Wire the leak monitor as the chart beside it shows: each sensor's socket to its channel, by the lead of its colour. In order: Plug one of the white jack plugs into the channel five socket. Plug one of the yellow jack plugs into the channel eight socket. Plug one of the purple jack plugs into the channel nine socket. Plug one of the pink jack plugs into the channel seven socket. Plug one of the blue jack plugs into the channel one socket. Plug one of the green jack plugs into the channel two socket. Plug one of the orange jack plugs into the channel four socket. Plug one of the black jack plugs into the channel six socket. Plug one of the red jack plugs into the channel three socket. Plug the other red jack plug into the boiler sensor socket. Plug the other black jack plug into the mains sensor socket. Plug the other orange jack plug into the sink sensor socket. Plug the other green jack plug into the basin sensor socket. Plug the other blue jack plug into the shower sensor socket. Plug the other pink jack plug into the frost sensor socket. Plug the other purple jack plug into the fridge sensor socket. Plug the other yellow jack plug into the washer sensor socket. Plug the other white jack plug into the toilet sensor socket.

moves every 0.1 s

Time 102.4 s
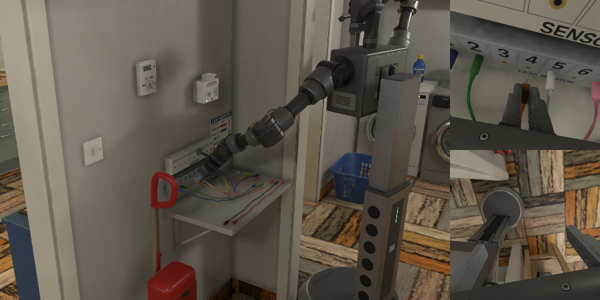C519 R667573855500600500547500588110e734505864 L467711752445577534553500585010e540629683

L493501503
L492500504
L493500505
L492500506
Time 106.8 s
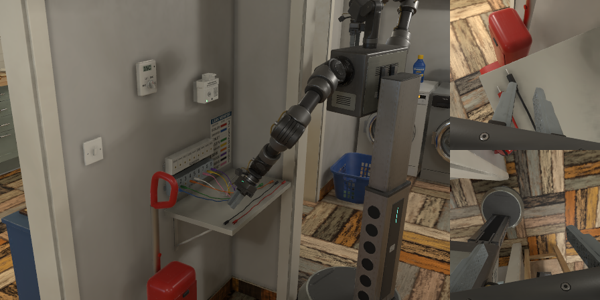C519 R667573855500600500547500589110e734505864 L505720703441577477463500593024e557624662

L499521488500482500500
L497519492500485500500
L497513496499490500500
L498506499
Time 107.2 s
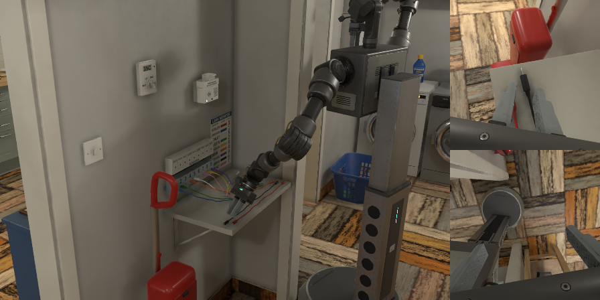C519 R667573855500600500547500589110e734505864 L504727699447577464444500583024e564636666

L499501500500499500500
hold
hold
L495506497
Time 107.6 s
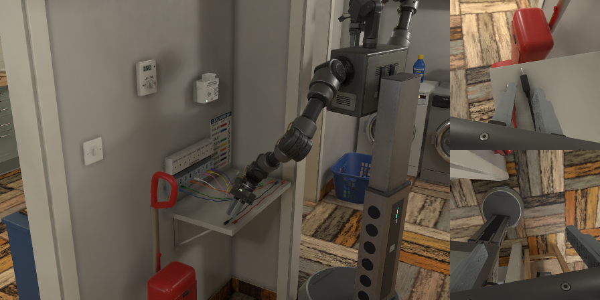C519 R667573855500600500547500589110e734505864 L504727699447577464444500583024e564637667

L490513495
L489516494e493504508
L491513495
L494508497
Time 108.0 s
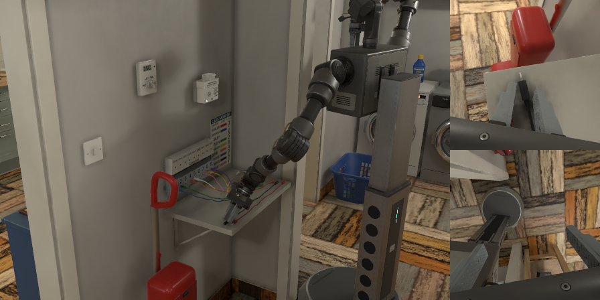C519 R667573855500600500547500588110e734505864 L500733697447577464444500583024e562639669

L498505499
L500502499
L500501499500500500475
hold
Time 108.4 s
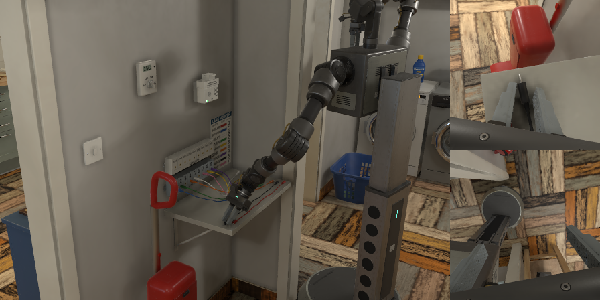C519 R667573855500600500547500588110e734505864 L499734696447577464444500583025e562639670

hold
hold
hold
hold
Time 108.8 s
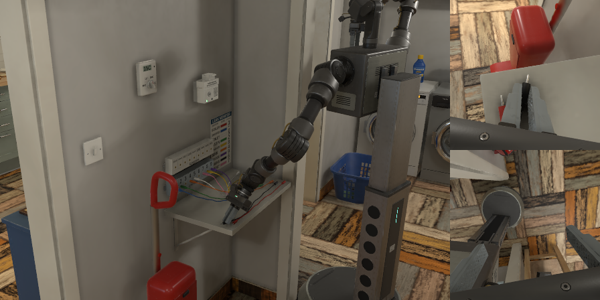C519 R667573856500600500547500588110e734505864 L499734696447577464444500583010e562639670

hold
hold
L499486503500503500500
L498470507500507500500
L495456513500513500500
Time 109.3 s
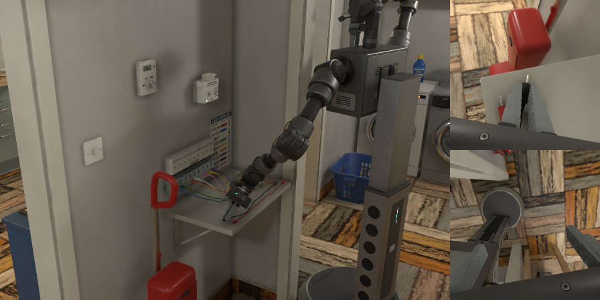C519 R667573855500600500547500589110e734505864 L499728697445577466447500585010e561635667

L494454519500517500500e483461483
L492458528500520500500
L490466535500521500500
L488476543500521500500
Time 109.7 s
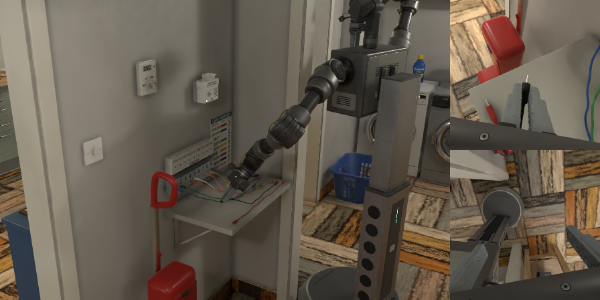C519 R667573855500600500547500589110e734505864 L496712708438577482471500596010e554621663

L487484549500520500500
L487489554500520500500
L488492555501521500500
L487494556501521500500
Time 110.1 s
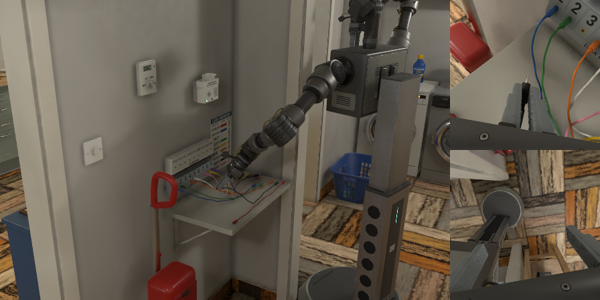C519 R667573855500600500547500588110e734505864 L492707729436577500500500600010e549623668

L487496556501521500500e489514520
L487498556500521500500
L486500554500521500500
L482505549501521500500
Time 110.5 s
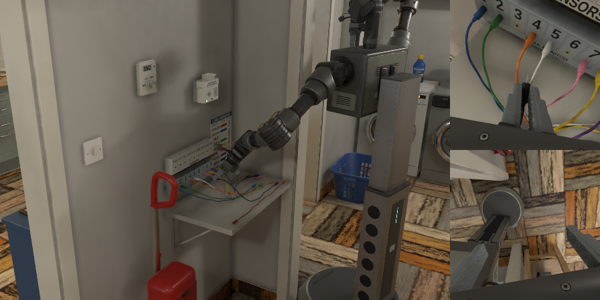C519 R667573855500600500547500589110e734505864 L487706749438577516525500597010e545630677

L478510543501520500500
L477513532500517500500
L479512521500513500500
L488507510500507500500
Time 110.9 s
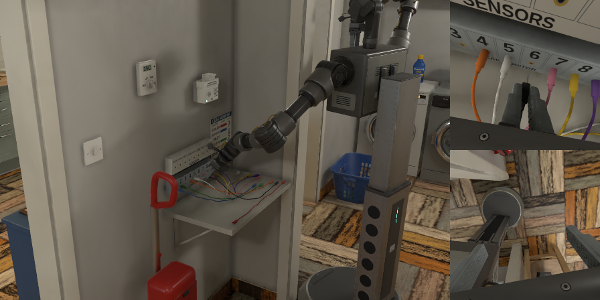C519 R667573855500600500547500589110e734505864 L478710766445577532551500586010e542636687

L496502503
hold
hold
hold
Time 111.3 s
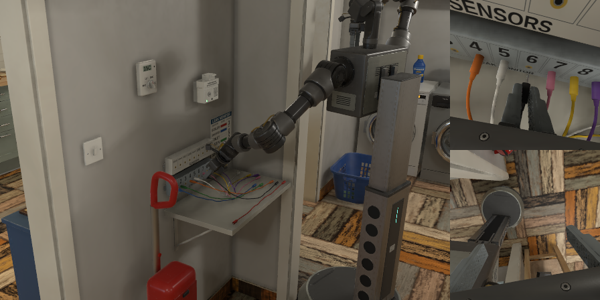C519 R667573855500600500547500589110e734505864 L477711767445577534553500585010e542636688

L497501501
L494501502
L493501504
L493500504
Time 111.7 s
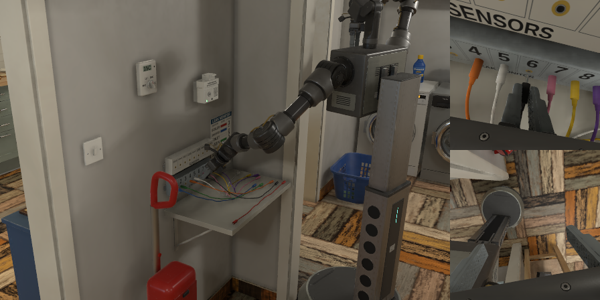C519 R667573855500600500547500588110e734505864 L476711767445576534553500585010e542637689

L492500505
L491499506
L489499507500500500500
L489499507
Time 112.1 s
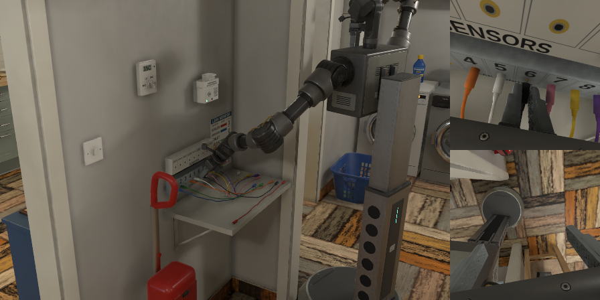C519 R667573855500600500547500589110e734505864 L472711769446577533553500585010e541638693

L490499506
L491499505
L491499504501500501500
L492499504
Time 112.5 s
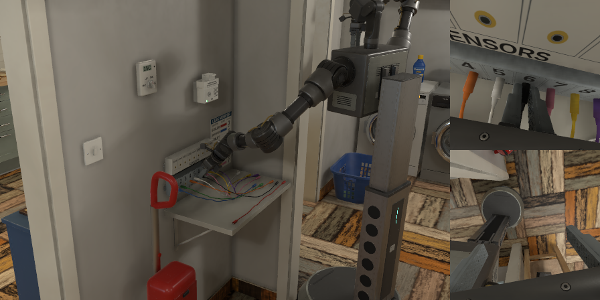C519 R668573855500600500546500589110e734505864 L471711770446578533553500585010e540638694

L495499502
L499499500
L501499499
L502499499
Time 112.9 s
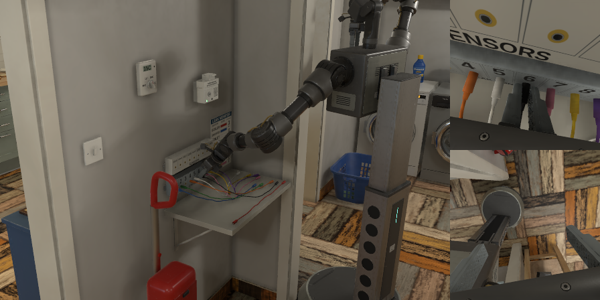C519 R667573855500600500547500588110e734505864 L471711770446577534553500585010e540638693

L503499499
hold
hold
L501499500
hold
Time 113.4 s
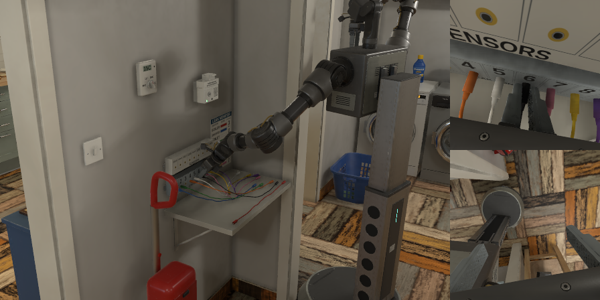C519 R667573856500600500547500588110e734505864 L471711770446577534553500585010e540638693

hold
hold
L500500500
hold
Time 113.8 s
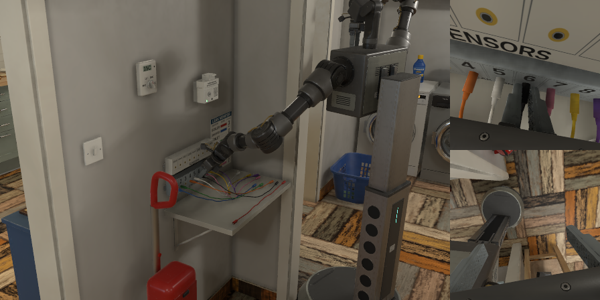C519 R667573855500600500547500589110e734505864 L471711770446577534553500585010e541638693

hold
hold
L500500499500500500511
hold
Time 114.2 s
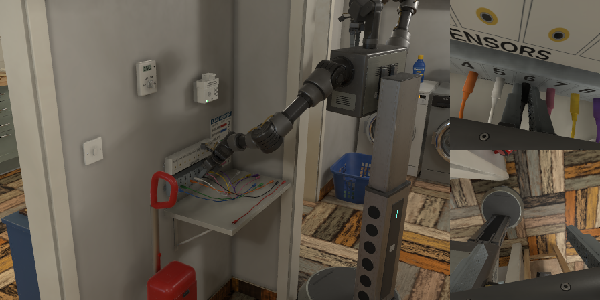C519 R667573855500600500547500589110e734505864 L471711770446577534553500585019e541638693

hold
hold
hold
L505493496500498500500
L513483489500496499500
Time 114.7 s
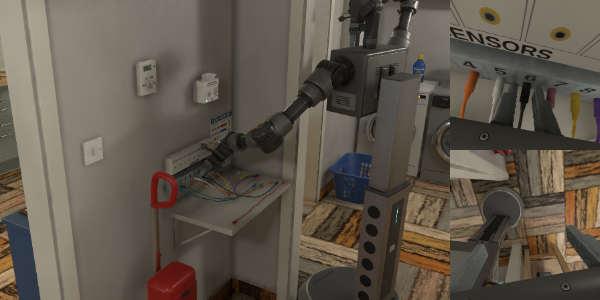C519 R667573855500600500547500589110e734505864 L472711769445577534552500585021e541638692

L520482477499492497500
L525490467499486495503
L527498460498482493500
L527501459498481493500
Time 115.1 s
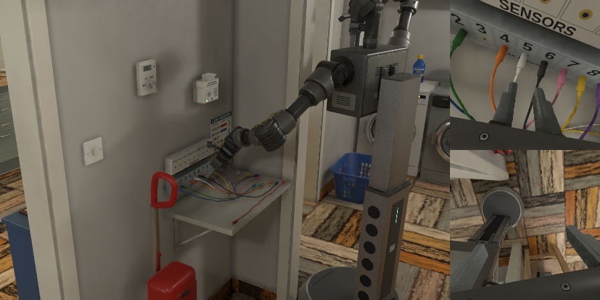C519 R667573855500600500547500589110e734505864 L481706757446581523537498593024e543632682

L527502459498481493500e506487481
L528503459498480494500e505487483
L528504459498480495500
L529506458498480496500
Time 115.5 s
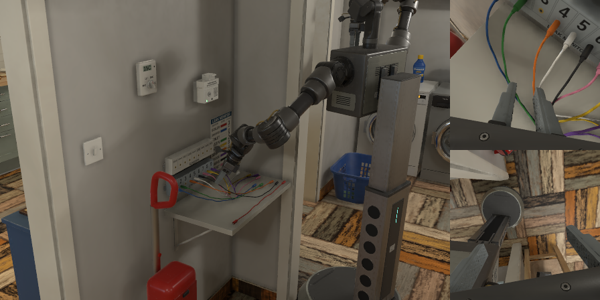C519 R667573855500600500547500588110e734505864 L492707740448585507511499599024e545627675

L529508458499480498500
L529510458499479500500
L527513460498480501500
L526515461498480503500
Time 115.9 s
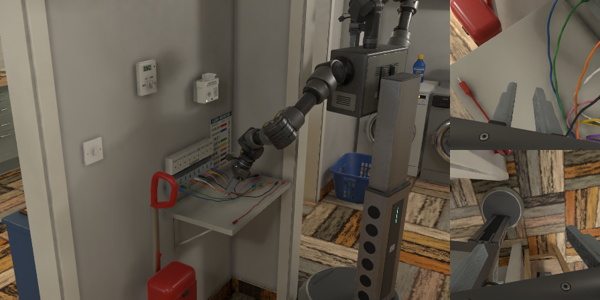C519 R667573855500600500547500588110e734505864 L503711724450586491482500598024e551626669

L526516461498480504500e517503488
L527517461498480505500e516502488
L521519465498481506500e514505494
L514523469497481506500e512512500
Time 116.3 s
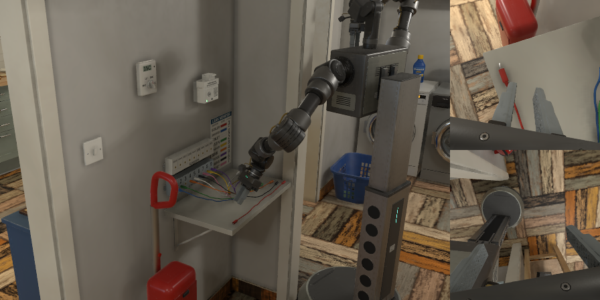C519 R667573855500600500547500588110e734505864 L513718708449582475456500590024e557627664

L505524476496483506500
L498523485496487505500
L496517492497492504500
hold
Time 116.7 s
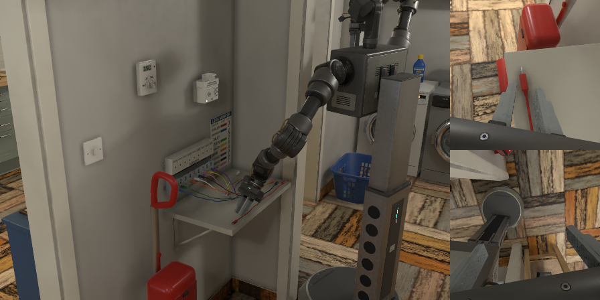C519 R667573855500600500547500589110e734505864 L513727701449577461439500580024e559634668

L500501499500499500500
hold
L501500500
L499502500
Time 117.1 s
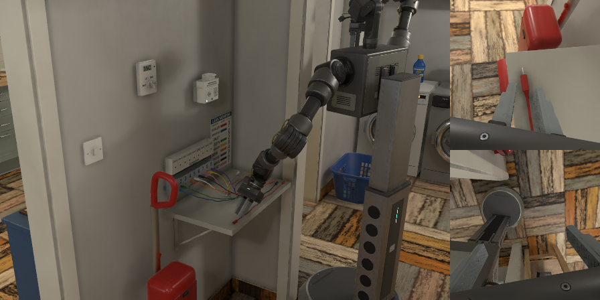C519 R667573855500600500547500589110e734505864 L513727700449577461439500579024e559634668

L495508497
L492513494
L492515493
L493513495
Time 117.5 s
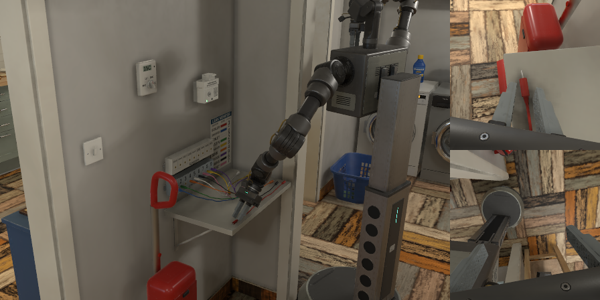C519 R667573855500600500547500589110e734505864 L510732698449577461439500579024e558635669

L496508496
L498504499
hold
hold
